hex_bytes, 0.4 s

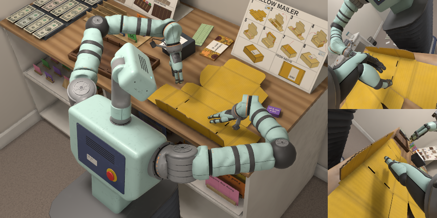R 137 1401 1203, 1 100 -6, -71 5 71, 23, tips 47 87 62, 23 120 82, 4 124 91. L -53 1302 1410, -6 100 8, -32 -9 94, 30, tips 13 -18 105, 18 -61 105, 4 -61 105. Base. Camera 2230, -6 72 69, 100 8 0

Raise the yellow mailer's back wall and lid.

93C6FE95D4EB874869B598008008008008008008028137F0705A6787D8B682944FA04800800800800800800800800800800800800
